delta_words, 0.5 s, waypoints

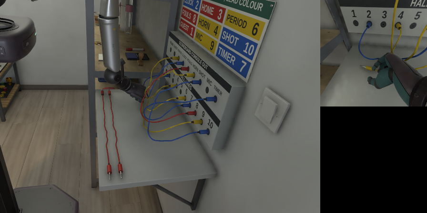R -43 564 1033, -4 82 57, 100 0 6, 13, tips 15 27 124, 15 67 125, 6 44 74, -10 40 66, -21 39 60. Base. Camera 607, 7 51 86, 99 -13 0

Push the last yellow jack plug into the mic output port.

R right 32 up 1 away 8 tipaway 0 open 1t499499500i499500500m500500499r500500500l501500500 B500500500
